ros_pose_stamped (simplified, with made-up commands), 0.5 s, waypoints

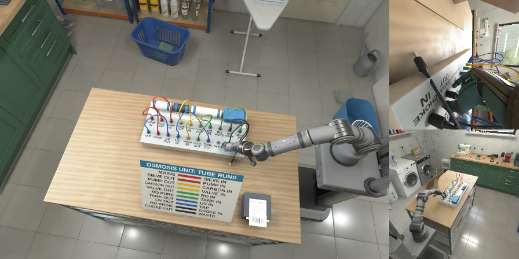R 652 59 58, 9 -61 -79, 99 16 0, 21, tips 12 18 104, 13 66 105, 5 36 62. Base. Camera 769 577 1191, 6 -45 -89, -99 -16 2
pose: {position: {x: 0.6523, y: 0.0592, z: 0.0580}, orientation: {x: 0.614, y: 0.719, z: -0.212, w: 0.247}}
gripper: {position: 0.0210}
thumb: {thumb_x: 0.0123, thumb_y: 0.0177, thumb_z: 0.1041}
index: {index_x: 0.0128, index_y: 0.0663, index_z: 0.1048}
middle: {middle_x: 0.0054, middle_y: 0.0362, middle_z: 0.0616}
base: {forward: 0.0000, left: 0.0000, turn_left: 0.000}

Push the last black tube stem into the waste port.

pose: {position: {x: 0.6461, y: 0.0967, z: 0.0905}, orientation: {x: 0.658, y: 0.713, z: -0.147, w: 0.192}}
gripper: {position: 0.0175}
thumb: {thumb_x: 0.0130, thumb_y: 0.0185, thumb_z: 0.1047}
index: {index_x: 0.0128, index_y: 0.0603, index_z: 0.1050}
middle: {middle_x: 0.0054, middle_y: 0.0364, middle_z: 0.0620}
base: {forward: 0.0000, left: 0.0002, turn_left: 0.000}
